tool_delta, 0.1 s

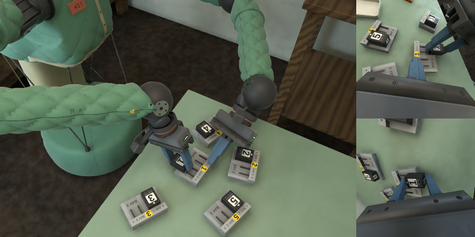R 16 767 460, 31 93 -21, -77 37 52, 48. L 101 755 463, -54 62 -57, -72 1 69, 0. Camera 795, 1 78 62, 100 -1 0

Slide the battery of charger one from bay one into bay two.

R500497503500500500490 L489501511500497499500
